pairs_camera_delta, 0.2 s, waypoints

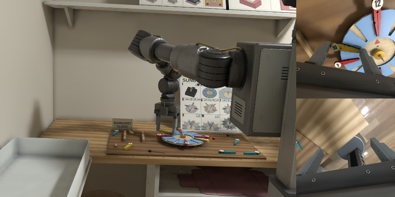R 719 -3 1434, -5 98 18, 89 13 -43, 110. L 83 145 1583, -5 98 19, 89 13 -44, 71. Camera 488, 5 -98 -19

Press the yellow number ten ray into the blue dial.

R: position x=+0 y=+0 z=+0 | L: position x=+0 y=+6 z=+1 grip=-10
